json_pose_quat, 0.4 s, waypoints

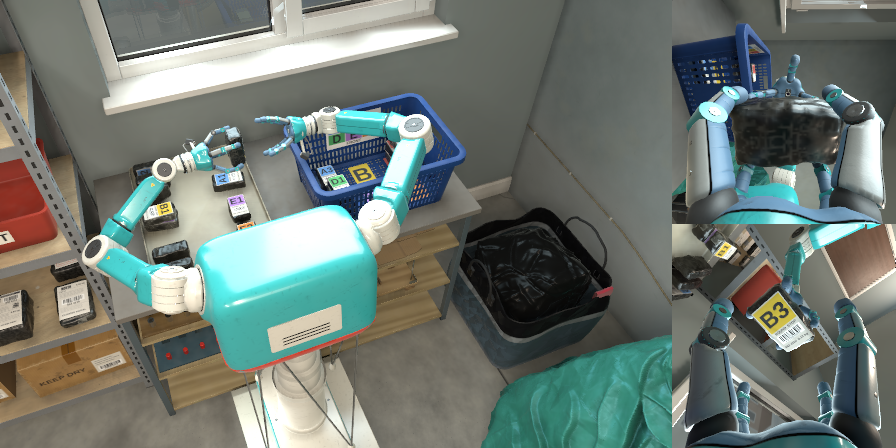R 498 -97 320, 1 100 0, -12 0 99, 126, tips 0 -73 123, 73 0 124, 0 72 123, -73 0 123. L 495 6 311, 10 -99 0, 70 7 71, 103, tips 0 59 124, 57 0 124, 0 -57 124, -56 0 124. Base. Camera -848 212 1447, 62 -25 -75, -37 -93 0
{"right": {"position": [0.498, -0.097, 0.320], "rotation": [0.045, -0.040, 0.707, 0.705], "gripper": 0.126, "thumb": [0.000, -0.073, 0.123], "index": [0.073, 0.000, 0.124], "middle": [0.000, 0.072, 0.123], "ring": [-0.073, 0.000, 0.123]}, "left": {"position": [0.495, 0.006, 0.311], "rotation": [0.666, 0.640, 0.302, -0.236], "gripper": 0.103, "thumb": [0.000, 0.059, 0.124], "index": [0.057, 0.000, 0.124], "middle": [0.000, -0.057, 0.124], "ring": [-0.056, 0.000, 0.124]}, "base": [0.000, 0.000, 0.000]}

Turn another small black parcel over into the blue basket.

{"right": {"position": [0.498, -0.073, 0.321], "rotation": [-0.199, 0.199, 0.681, 0.676], "index": [0.073, 0.000, 0.123], "middle": [0.000, 0.073, 0.123], "ring": [-0.073, 0.000, 0.124]}, "left": {"position": [0.495, 0.006, 0.310], "gripper": 0.088, "thumb": [0.000, 0.048, 0.125], "index": [0.036, 0.005, 0.124], "middle": [0.001, -0.037, 0.124], "ring": [-0.036, 0.005, 0.124]}}
